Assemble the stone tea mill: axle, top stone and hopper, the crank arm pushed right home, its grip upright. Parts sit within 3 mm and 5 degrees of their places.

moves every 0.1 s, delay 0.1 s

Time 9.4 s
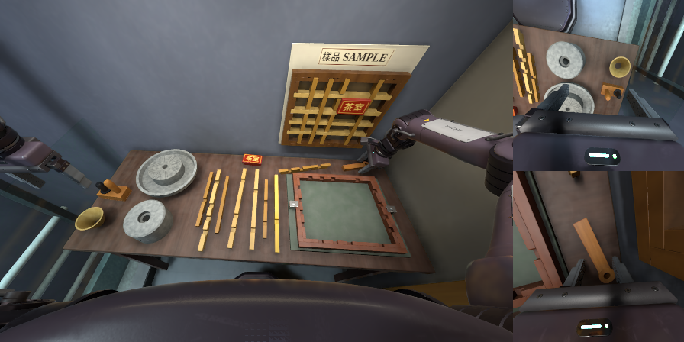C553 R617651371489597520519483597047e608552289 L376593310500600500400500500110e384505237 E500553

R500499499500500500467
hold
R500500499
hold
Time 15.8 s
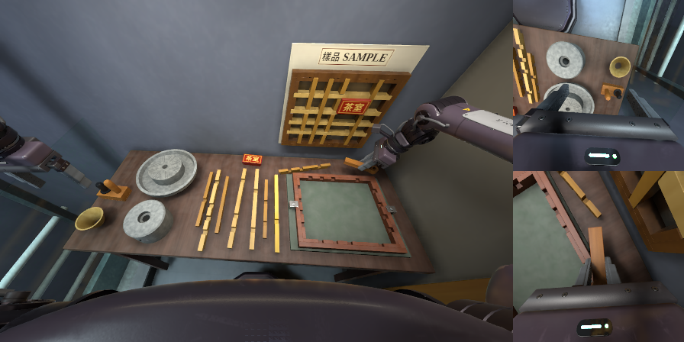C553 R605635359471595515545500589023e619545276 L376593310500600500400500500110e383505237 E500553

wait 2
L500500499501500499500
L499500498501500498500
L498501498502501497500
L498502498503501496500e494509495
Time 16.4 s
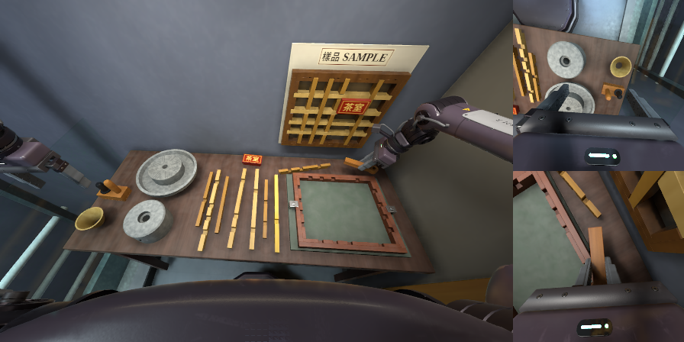C553 R605635359471595515545500589023e619545276 L376593310502600501400502500110e383506236 E500553

L499502498503501495500
L499503498504501494500e491514493
L500504499505502493500
L501506500505503492500e489519493
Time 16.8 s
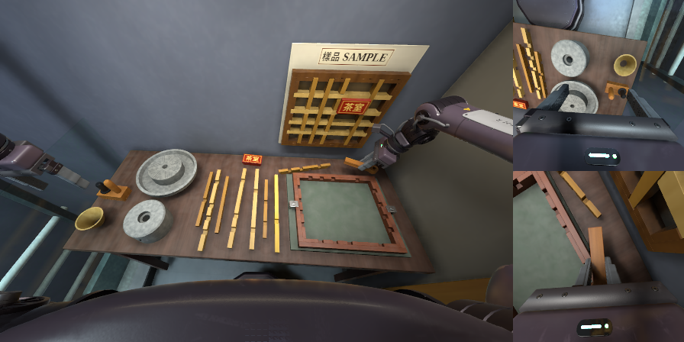C553 R605635359471595515545500589023e619545276 L376595310511599506401510503110e380510232 E500553

L503506502506504491500e488523494
L506507503506505490500e489524494
L508508505507506490500e489526496
L512509508508507489500e489528498
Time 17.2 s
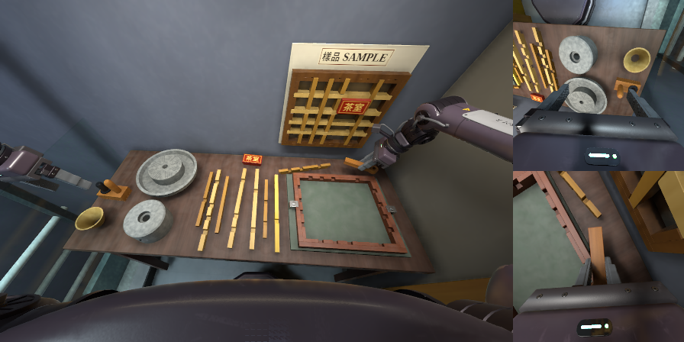C553 R605635359471595515545500589023e619545277 L378598311525596514404524511110e376519228 E500553

L516509510509508489500e490529501
L519508513509510489500e490531504
L523507516510512489500e491533510
L527506518511513490500e493533513
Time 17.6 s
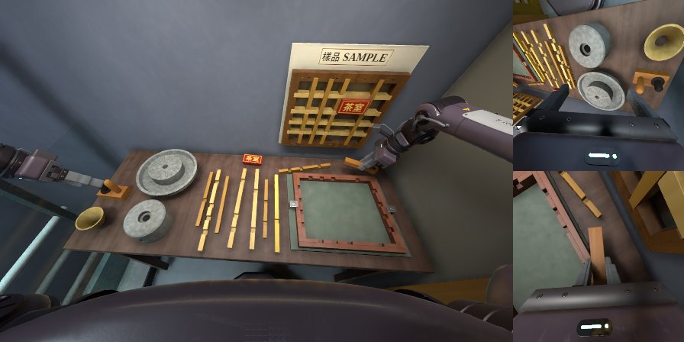C553 R605635359471595515545500589023e619545277 L385602317544587521412537528110e371531228 E500553

L531503521511514490500e494532518
L535500522511515491500e495529522
L539499523512517492500e497525525
L541496522512518493500
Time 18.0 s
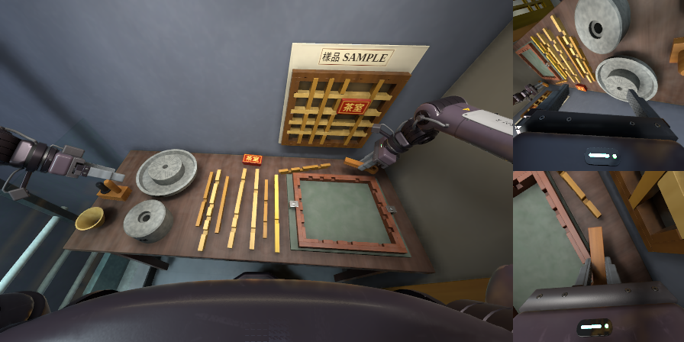C553 R605635359471595515545500589023e619545277 L399603327561576523427542553110e369545234 E500553

Re498501501 L543495520512519494500e502519532
Re499501501 L543494518512520497500e504513534
L541494516512521500500e506507535
L538496512511521502500e507502535
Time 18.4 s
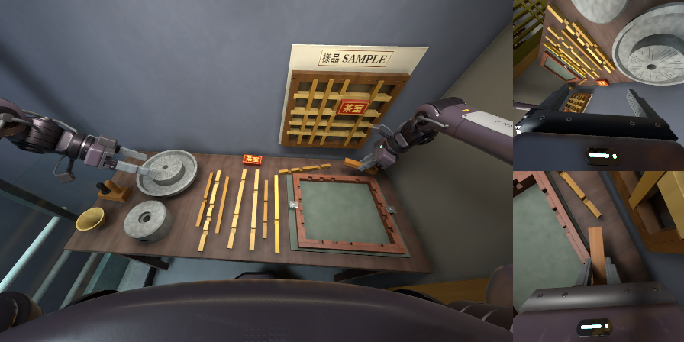C553 R605636359471595515545500589023e619546276 L418602336572568516450535579110e369553247 E500553

L533499509510521505500e508497536
L527502506510521507500e510492533
L521504505511521509500e512487529
L513505504510521512500e511483529
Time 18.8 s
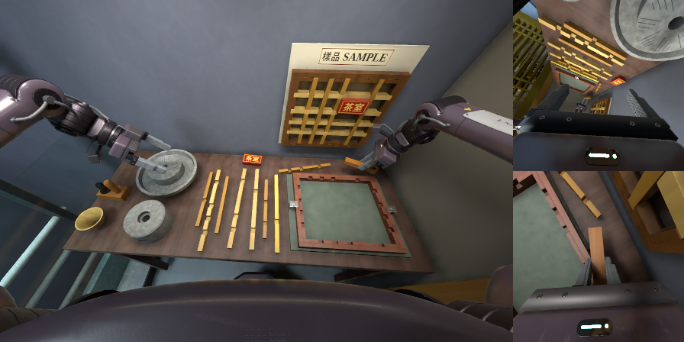C553 R605635359471595515545500589023e619546276 L431602340569572503477518596110e373551261 E500553

Re498497503 L506504503509520513500e513481527
L501503503509519514500e513477522
L495501503509518514500e513475518
L490499504508516515500e513474515
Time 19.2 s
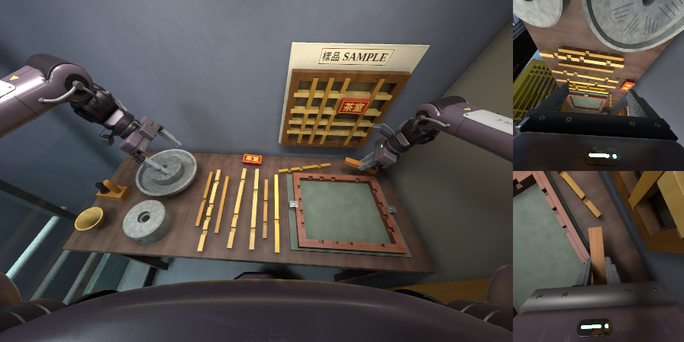C553 R605635359471595515545500589023e619545276 L433603342553585496506502600110e378542271 E500553

L486497504507515515500e514475514
L482494504506514514500e514474511
L479491504505513514500e513475508
L478489503505511514500e513477507
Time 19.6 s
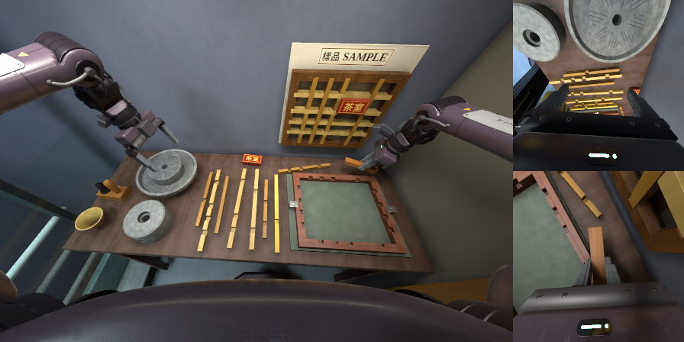C553 R605635359471595515545500589023e619545276 L427602344532595495529495596110e383531275 E500553

L478489503504510513500e512479504
L478488502504509511500e512480504
L479488502503507510500e511481502
L481488501502506509500e510484502
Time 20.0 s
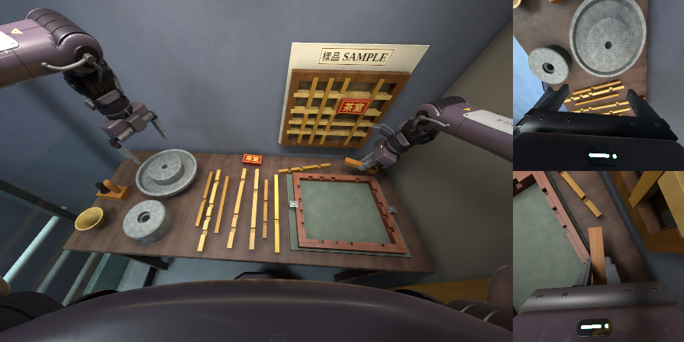C553 R605635359471595515545500589023e619545276 L417597346514599498543496590110e387522276 E500553

L483489500502505508500e509487502
L486491500502503507500e507490501
L489493500501502505500e506493502
L492494499500502503500e506494503
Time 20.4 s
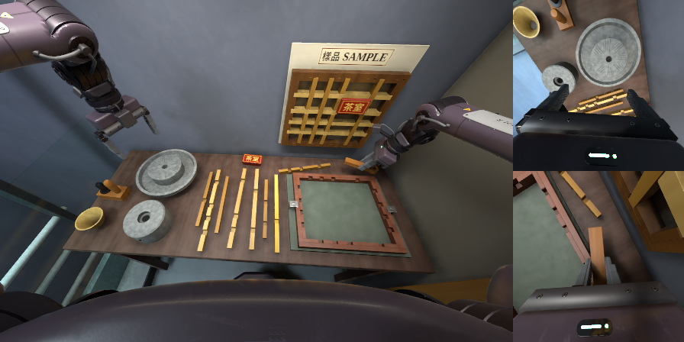C553 R605635359471595515545500589023e619545276 L410593347502600500549499587110e389516275 E500553

L496497499500501502500
L499499499
hold
hold
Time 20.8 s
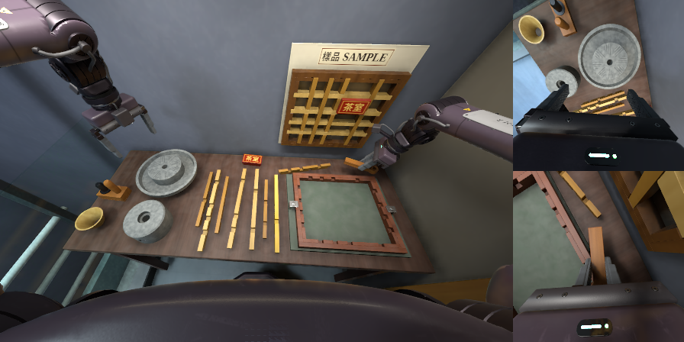C553 R605635359471595515545500589023e619545276 L409592347500600500550500586110e391514275 E500553

hold
hold
L499499498
L499499497
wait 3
B500502500
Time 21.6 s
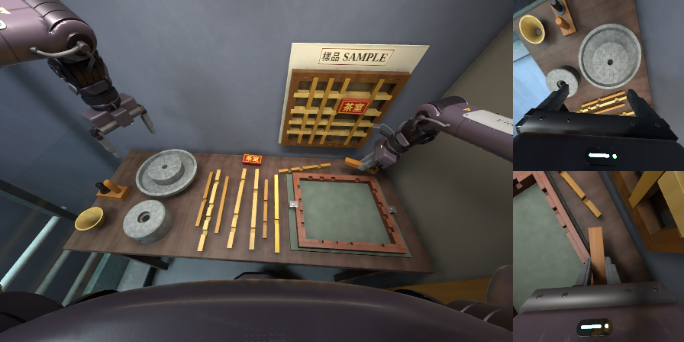C553 R605635359471595515545500589023e619545276 L409591346500600500550500586110e390514275 E500553

B498509499
B495521497
B491533495
B489544494
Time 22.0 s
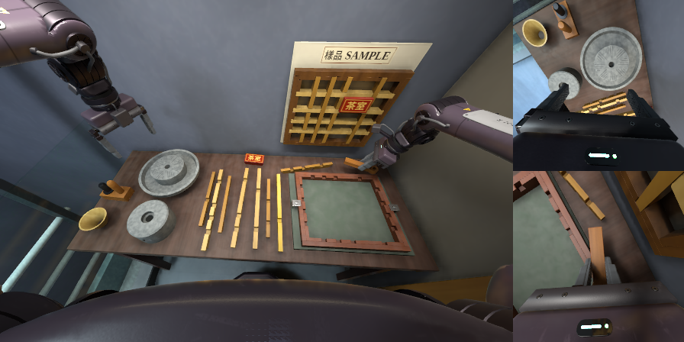C553 R604636358470594514545501589023e618545276 L408591346499600500550501586110e390514274 E500553

B487552494
B486557493
B486560492
B486561491
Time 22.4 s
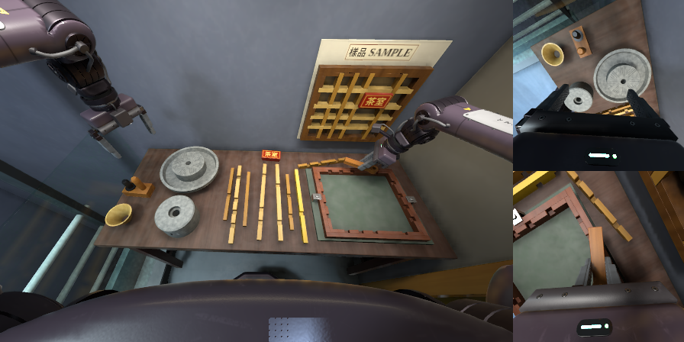C553 R605635359471595515545500589023e622545277 L408592346500600500550500586110e393514275 E500553

B486559492
B487554493
B488547494
B490538495
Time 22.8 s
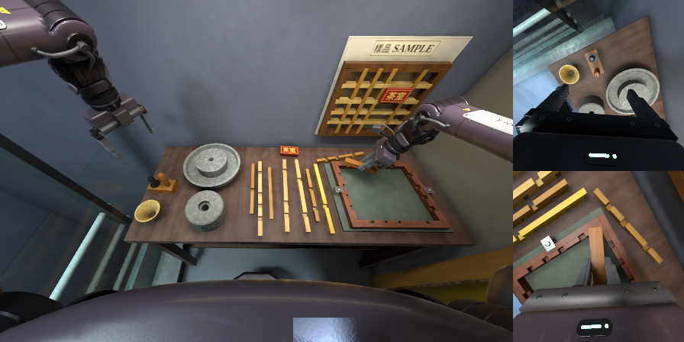C553 R606635359471595515545500589023e622545277 L409592346500600500550500586110e394514275 E500553

B493527496
B497515498
hold
hold
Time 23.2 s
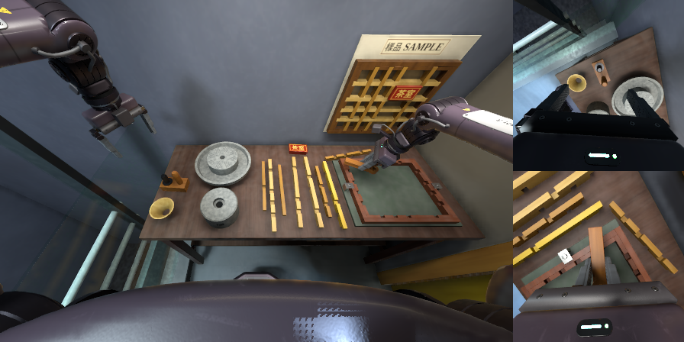C553 R606634359471595515545500589023e620545277 L409592347500600500550500586110e392514275 E500553

hold
hold
hold
hold
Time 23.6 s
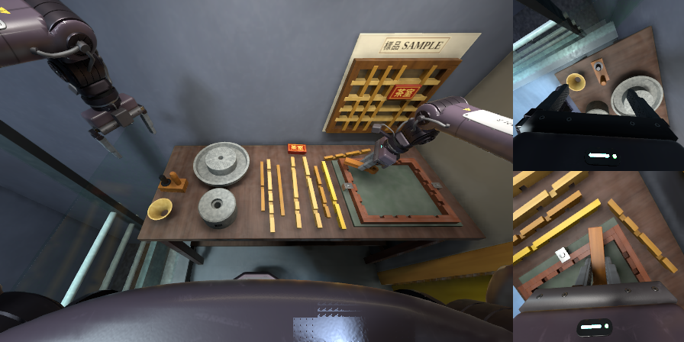C553 R605635359471595515545500589023e618545276 L409591346500600500550501586110e390514275 E500553

hold
hold
hold
hold
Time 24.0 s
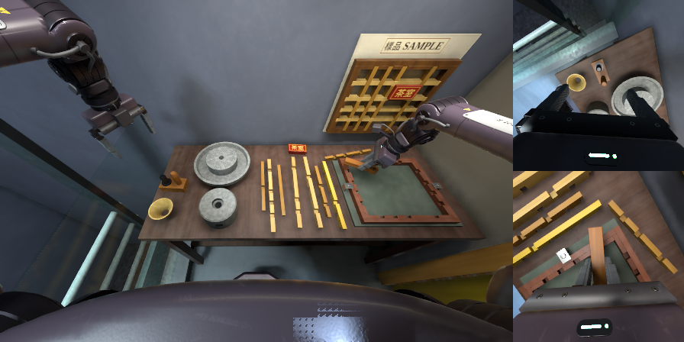C553 R605635359471595515545500589023e619545276 L409592346500600500550500586110e390514275 E500553

L499510499500500500460
L499522499500500500460
L499537499500500500460
L500547500501500500460
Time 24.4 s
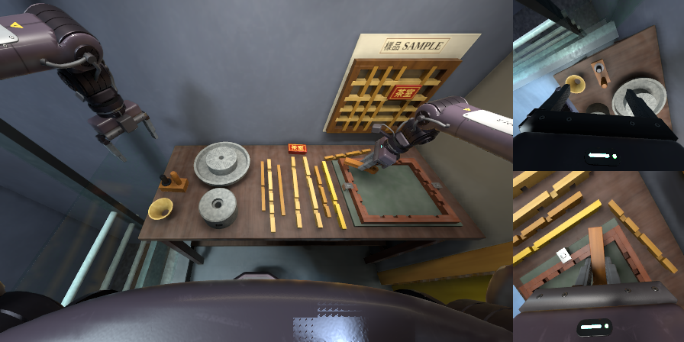C553 R605635359471595515545500589023e619545276 L409598346500600500550501586097e389516275 E500553

L500551499501500500460
L500549499
L500538499e498522510
L499525499e498519507
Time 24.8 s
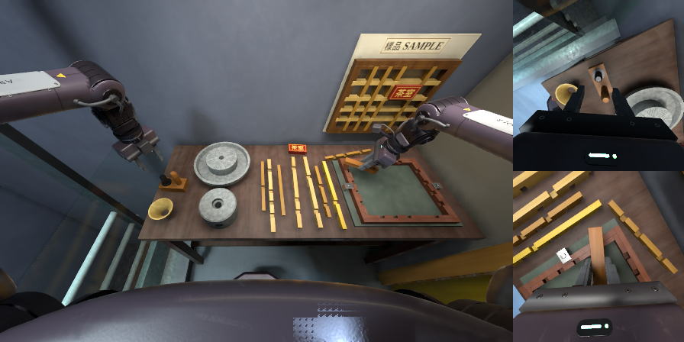C553 R605635359471595515545500589023e619545276 L409620346499600500550501586050e387525279 E500553

L499512499
hold
L500499499
hold
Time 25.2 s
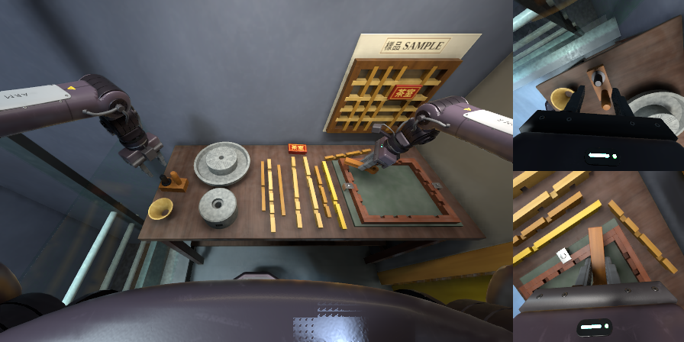C553 R605635359471595515545500589023e619545276 L409625347499600500550500586050e386530280 E500553

hold
L500510499e501509505
L500523499500500499500e500517507
L499533498e501521509
L499535499500500500460e502522509
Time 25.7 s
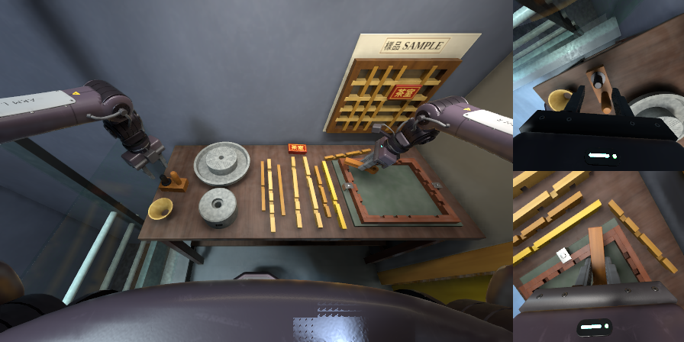C553 R605635359471595515545500589023e619545276 L409630347500600500550500586050e386534281 E500553

L500529499500500500460e502518507
L500519499500500500460
L500508499
L500503498
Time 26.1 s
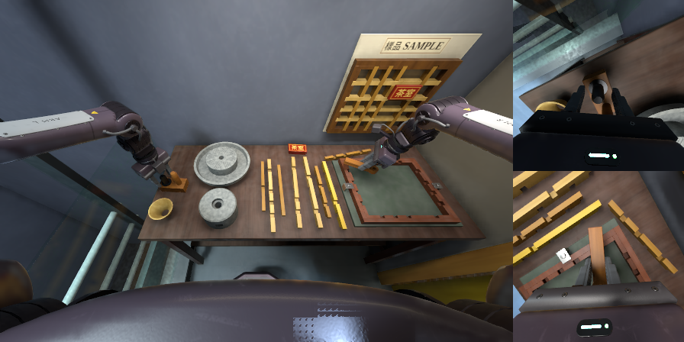C553 R605635358471595515545500589023e619545276 L409642347500600500550500586050e386541283 E500553

L500500499500500500460
L500499499500500500473
hold
hold
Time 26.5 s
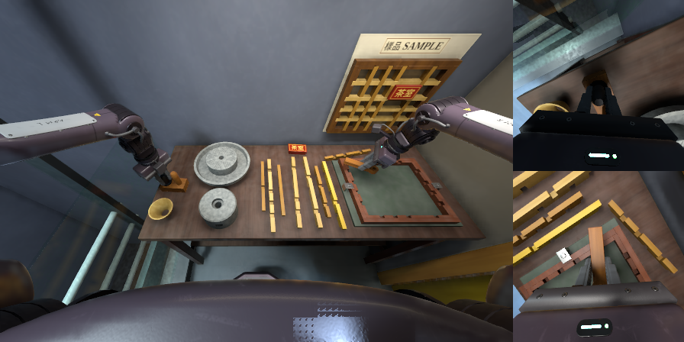C553 R605635359471595515545500589023e619545276 L409643347500600500550500586022e386541283 E500553

hold
hold
hold
hold
L500498499
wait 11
L500487499
L500473499
L502458500500501499500
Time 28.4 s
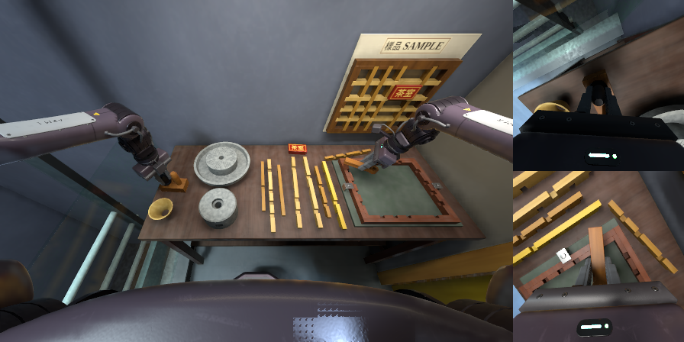C553 R605635358471595515545500589023e619545276 L409642346500600499550501586021e386541283 E500553

L505448501500503500500
L517445507500507500500
L531451513500511500500e523472516
L544466519500514500500e535472526
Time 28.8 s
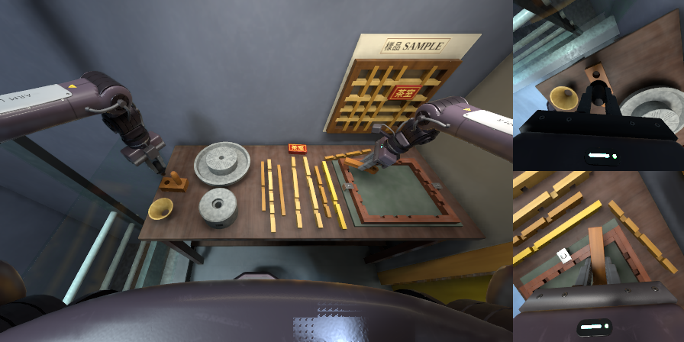C553 R605635359471595515545500589023e619545276 L412621348500600500555500584021e387533281 E500553

L555481524500517500500e543482533
L560492526500517500500e547493536
L560497526500516500500e551498534
L559499525500515500500e555501530
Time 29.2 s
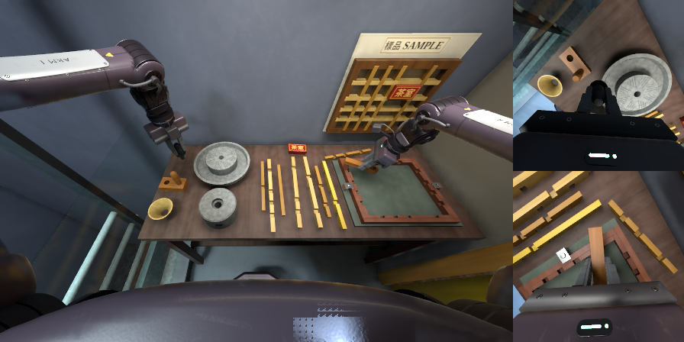C553 R605635359471595515545500589023e618545276 L435612358500600499573501568021e403525293 E500553

L557501524501514500500e557505526
L546511519501511499500
L531522512501506499500
L514525506501503500500
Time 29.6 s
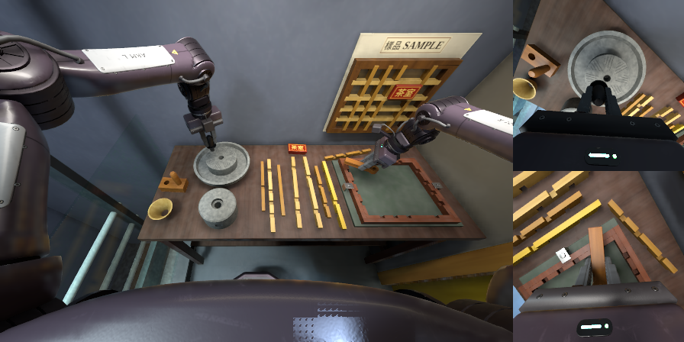C553 R605635358471595515545500589023e618545275 L459614369500600499585501552021e425527304 E500553

L502521501
L498511498
L498503498
hold
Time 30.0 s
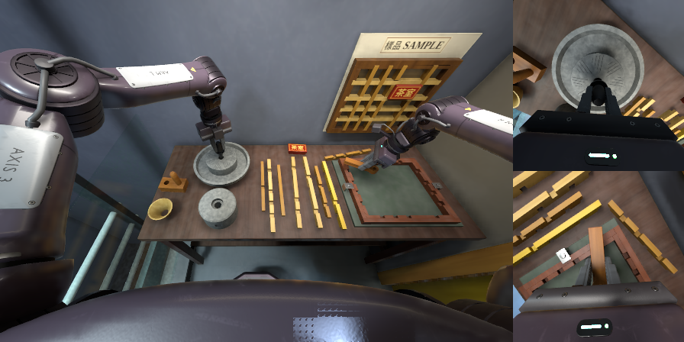C553 R605635358471595515545500589023e619545275 L463623370500600500587500550021e429532306 E500553

hold
hold
hold
hold
hold
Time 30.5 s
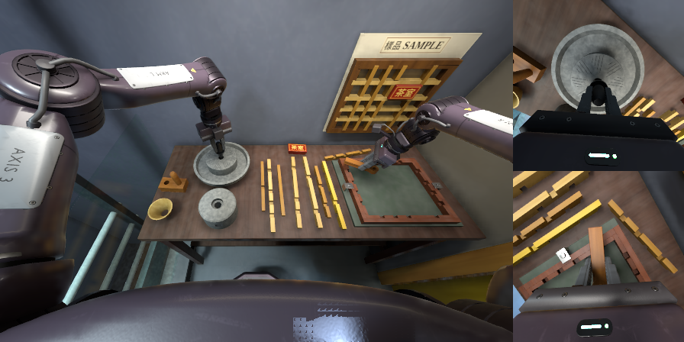C553 R605635358471595515545500589023e618545275 L463623371500600500587500550021e429532306 E500553

L498498498
hold
hold
L499499498
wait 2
L499498498
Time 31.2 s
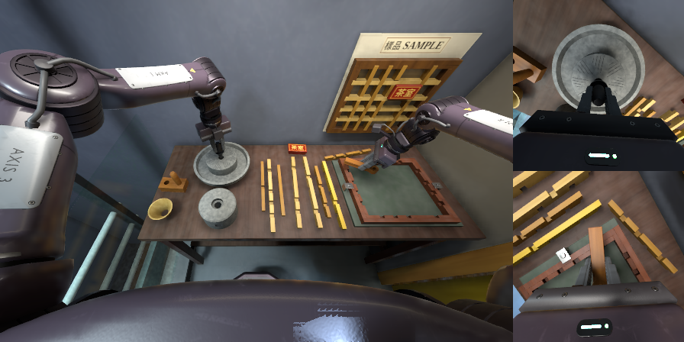C553 R605635358471595515545500589023e618545275 L463623370500600500587500550021e429532306 E500553

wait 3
L499500498
L499501498
L499503497
L499504498
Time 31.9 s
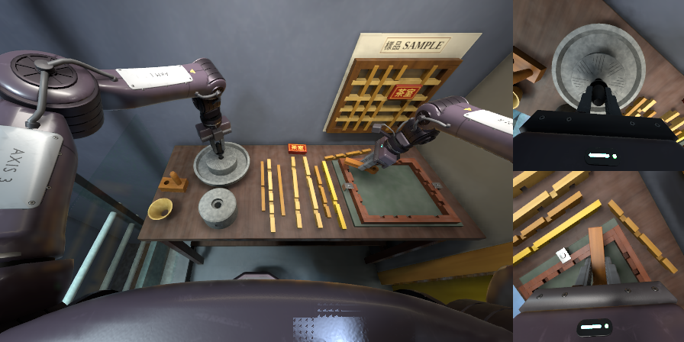C553 R605635358471595515545500589023e618545275 L463624370500600500587500550021e428532306 E500553

L499504498
L499503498
L499503498
L499503499
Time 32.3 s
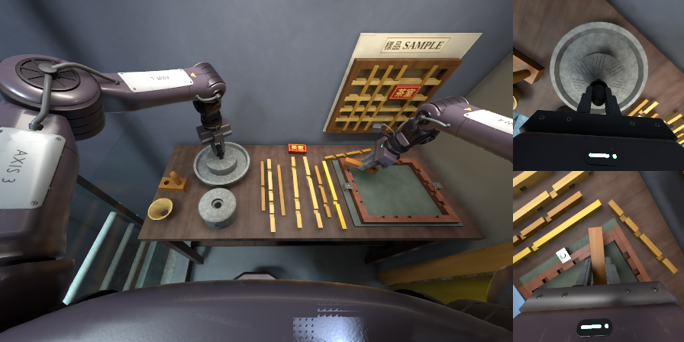C553 R605635358471595515545500589023e618545275 L463626370500600500587500550021e428533307 E500553

L499504498
L499504498
L499504498
L499503498
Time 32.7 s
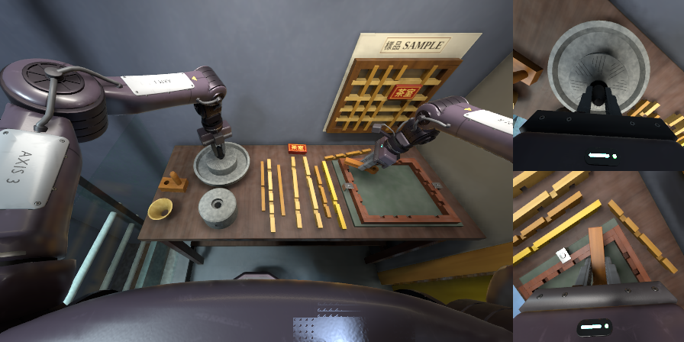C553 R605635358471595515545500589023e618545275 L463629370500600500587500550021e428535307 E500553

L499503498
L499503498499500500500
L499504498
L499504498
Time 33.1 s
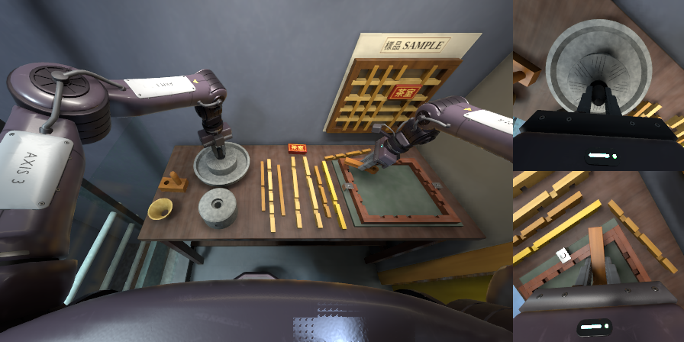C553 R605635358471595515545500589023e618545275 L463631370500600499587501550021e429536307 E500553

L499504498
L499504498
L499502498
L499502498
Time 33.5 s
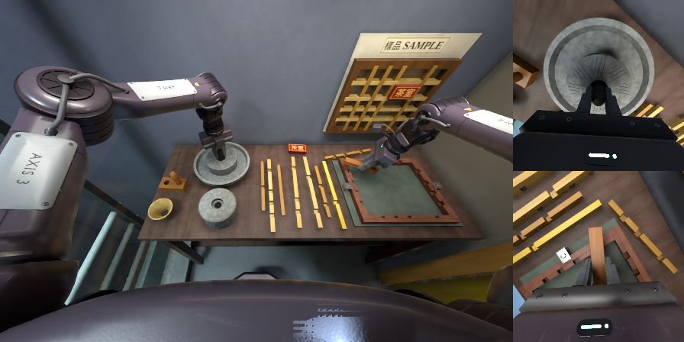C553 R605635358471595515545500589023e618545276 L463633370500600499587500550022e429537308 E500553

hold
L499499499500500500500
hold
hold
hold
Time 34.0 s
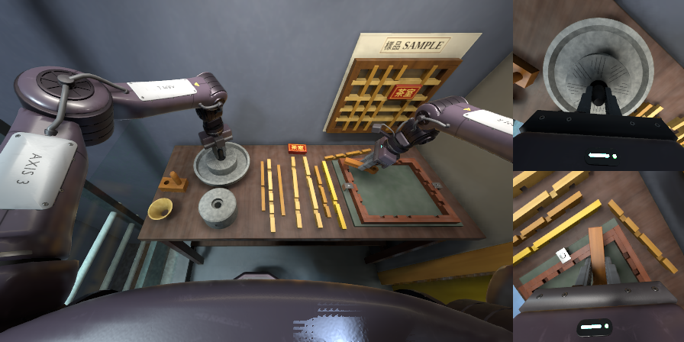C553 R605635358471595515545500589023e618545276 L463632370500600499587500550021e429537308 E500553

hold
hold
L499500498500500500528
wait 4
L498499498
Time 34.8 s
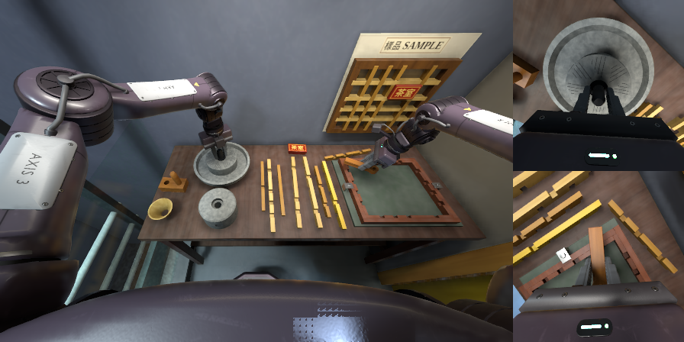C553 R605635358471595515545500589023e618545276 L463633370500600499587500550037e429537308 E500553

hold
hold
hold
L499489498
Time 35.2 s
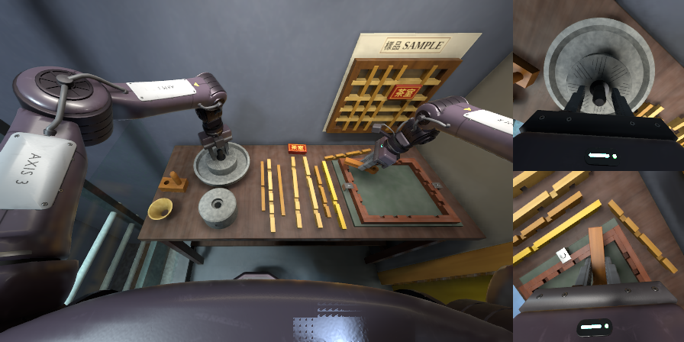C553 R605635358471595515545500589023e618545276 L463633370500600499587501550049e429537308 E500553

L499477497500500500514
L498465491500502500500
L497460483500506500500
L496469474500514499500
